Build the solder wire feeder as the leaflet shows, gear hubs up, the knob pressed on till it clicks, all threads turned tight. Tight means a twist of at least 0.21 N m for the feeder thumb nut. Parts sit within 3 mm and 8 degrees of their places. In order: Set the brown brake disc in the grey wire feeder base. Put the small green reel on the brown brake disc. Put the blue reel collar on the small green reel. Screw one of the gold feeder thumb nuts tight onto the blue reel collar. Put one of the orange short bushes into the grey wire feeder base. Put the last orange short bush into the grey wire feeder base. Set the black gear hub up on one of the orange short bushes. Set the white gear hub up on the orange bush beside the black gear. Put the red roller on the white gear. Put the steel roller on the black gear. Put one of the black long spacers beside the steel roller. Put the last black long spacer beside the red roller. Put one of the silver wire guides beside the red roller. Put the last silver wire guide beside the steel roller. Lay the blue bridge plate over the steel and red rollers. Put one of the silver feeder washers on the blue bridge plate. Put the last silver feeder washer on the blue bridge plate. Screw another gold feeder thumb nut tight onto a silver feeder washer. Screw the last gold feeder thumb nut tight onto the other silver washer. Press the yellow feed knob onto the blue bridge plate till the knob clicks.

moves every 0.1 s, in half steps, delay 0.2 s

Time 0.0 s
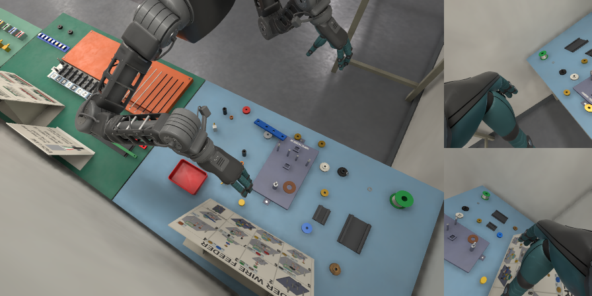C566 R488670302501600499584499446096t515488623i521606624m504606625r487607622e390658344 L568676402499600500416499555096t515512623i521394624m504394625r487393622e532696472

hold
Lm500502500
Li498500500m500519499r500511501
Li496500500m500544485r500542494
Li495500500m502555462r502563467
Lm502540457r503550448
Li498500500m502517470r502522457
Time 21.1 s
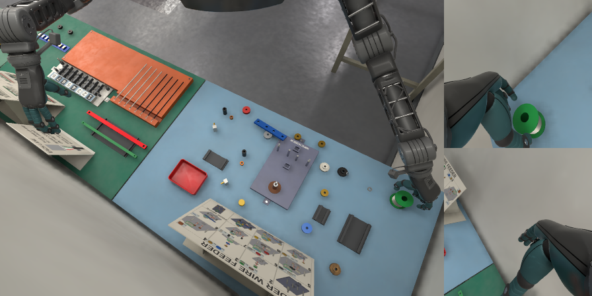C566 R372642343500600499494499400096t515488623i521606624m504606625r487607622e360630450 L633731298500600500433500574045t514494621i515412622m506457574r490460566e600662403

L500502502
L500506502
L500510502
L500512500
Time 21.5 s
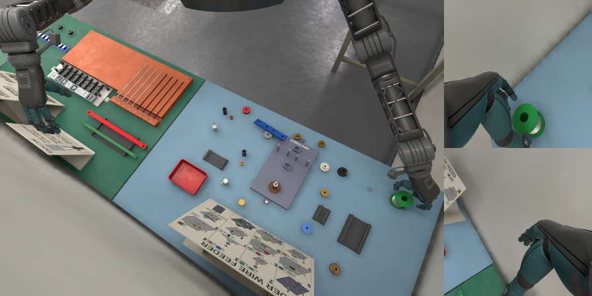C566 R372642343500600499494499400096t515488623i521606624m504606625r487607622e360630449 L633732298500600500433500574045t514494621i515412622m506457574r490460566e600662403

L500512500
L500512500
L500512500
L498512500
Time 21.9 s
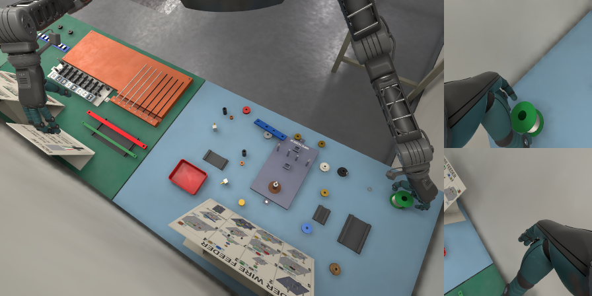C566 R372642343500600499494499400096t515488623i521606624m504606625r487607622e360630449 L633734298500600500433500574045t514494621i515412622m506457574r490460566e599662403

L498512500
L500512500
L500512500
L500512500
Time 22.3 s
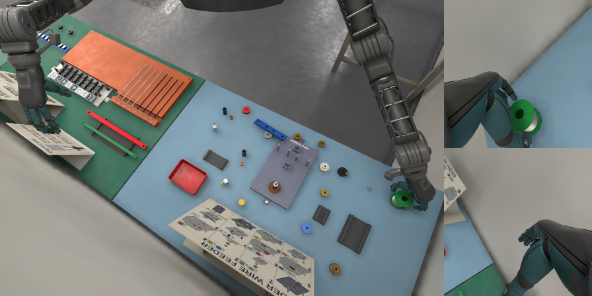C566 R372642343500600499494499400096t515488623i521606624m504606625r487607622e360630450 L633737298500600500433500574045t514494621i515412622m506457574r490460566e598662402

L500512500
L500512500
L500512500
L500512500
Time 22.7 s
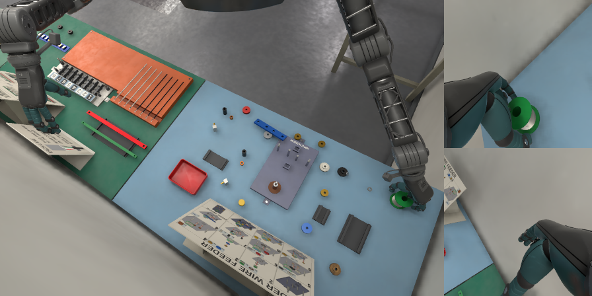C566 R372642343500600499494499400096t515488623i521606624m504606625r487607622e360630450 L633739298500600500433500574045t514494621i515412622m506457574r490460566e597662401

L500512500
hold
L500502500
hold
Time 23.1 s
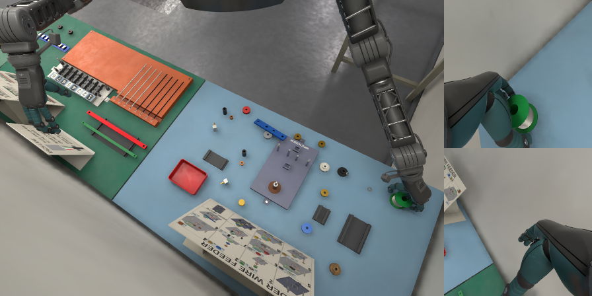C566 R372642343500600499494499400096t515488623i521606624m504606625r487607622e360630450 L633741298500600500433500574045t514494621i515412622m506457574r490460566e596663400

hold
Lt501498497i500505492
Lt501495491
Lt501495491i500504492
Lt500495492i500504493
Lt501495493i501505493
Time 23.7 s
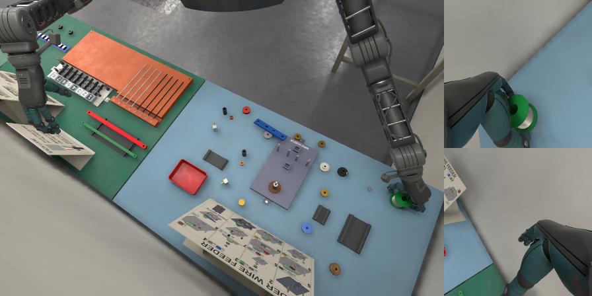C566 R372642343500600499494499400096t515488623i521606624m504606625r487607622e360630450 L633741298500600500433500574038t515490614i515417614m506457574r490460566e596663400

Lt501495495i501505496
Lt501496497i501505499
Lt501495499i500499501
Lt500497500i500502499
Lt500493499i501507497m500500497r500500497
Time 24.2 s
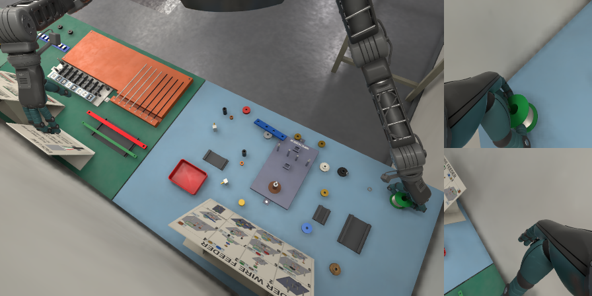C566 R372642343500600499494499400096t515488623i521606624m504606625r487607622e360630450 L633742298500600500433500574029t516484607i516423608m506457574r490460566e596663400

Lt500490497i501512495
Lt501489497m500500497r500500497
L498492500t501489497i502510497m500500497r500500497
L488474501
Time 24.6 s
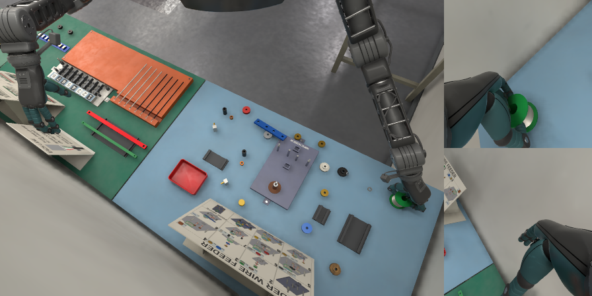C566 R372642343500600499494499400096t515488623i521606624m504606625r487607622e360630449 L633742298500600500433500574022t516479606i517427606m506456572r490459563e596663400

L470456503t500489497m500500497r500500497
L436448507t500488496i501511497m500500497r500499497
L405456511m500500497
L385466514t501488496m500500497r500499497
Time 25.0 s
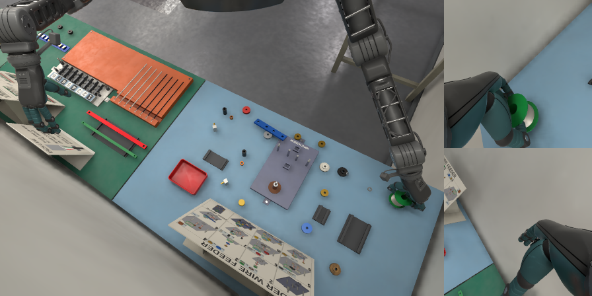C566 R372642343500600499494499400096t515488623i521606624m504606625r487607622e360630449 L629736299500600500433500574022t517478607i517427607m506456569r490459560e597664405

L383472514
L381474514i502512496m500500497r500499498
L383476514e463518516
L381478514e463516512
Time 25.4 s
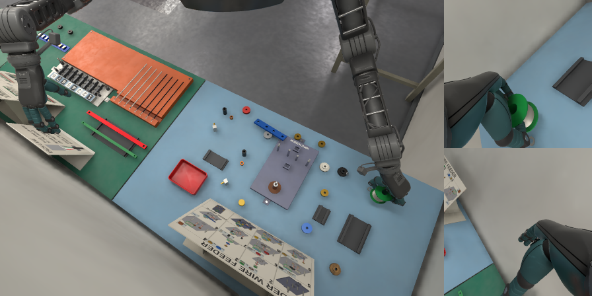C566 R372642343500600499494499400096t515488623i521606624m504606625r487607622e360630449 L604728302500600500433500574022t517478607i517428607m506456565r490458556e589669412

L383478512m500499499r500499500
L381478514
L381476514
L383476514
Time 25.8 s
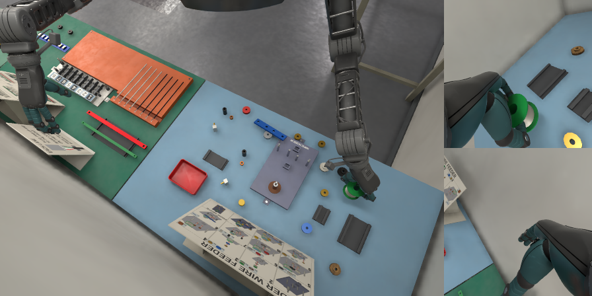C566 R372642343500600499494499400096t515488623i521606624m504606625r487607622e360630450 L580724306500600500433500574022t517479607i517428607m506455563r490457556e581673414

L383476514e450512496
L383476514e471506485
L383476514e475502479
L385478512e481498469
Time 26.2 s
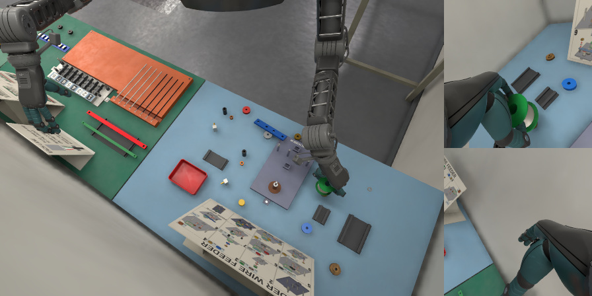C566 R372642343500600499494499400096t515488623i521606624m504606625r487607622e360630450 L559720308500600500433500574022t517479607i517428607m506455563r490457556e572675413

L385480512e488494459
L397490513e490494457
L417500510e488494463
L442514507e491496472
